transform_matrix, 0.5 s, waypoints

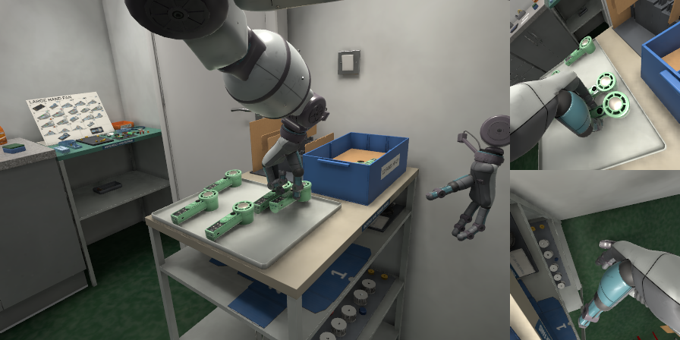R 303 -120 789, 39 72 -57, -41 -42 -81, 119, tips 21 -14 152, 30 130 154, 6 130 155. L 563 229 877, -24 -5 -97, -93 -29 25, 10, tips 21 -36 153, 24 -79 155, 8 -54 86. Base. Camera -59 763 1237, 78 -53 -33, -58 -81 -7
right matrix: 0.825 -0.412 0.387 0.303 -0.549 -0.422 0.721 -0.120 -0.134 -0.807 -0.575 0.789; gripper: 0.119; thumb: 0.021 -0.014 0.152; index: 0.030 0.130 0.154; middle: 0.006 0.130 0.155
left matrix: 0.290 -0.926 -0.240 0.563 -0.957 -0.286 -0.055 0.229 -0.018 0.246 -0.969 0.877; gripper: 0.010; thumb: 0.021 -0.036 0.153; index: 0.024 -0.079 0.155; middle: 0.008 -0.054 0.086
base: 0.000 0.000 0.000

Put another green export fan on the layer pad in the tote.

right matrix: 0.825 -0.412 0.387 0.302 -0.549 -0.423 0.721 -0.120 -0.134 -0.807 -0.575 0.789
left matrix: 0.292 -0.923 -0.250 0.560 -0.956 -0.284 -0.067 0.189 -0.009 0.259 -0.966 0.984; gripper: 0.000; thumb: 0.023 -0.053 0.148; index: 0.026 -0.061 0.150; middle: 0.008 -0.055 0.079
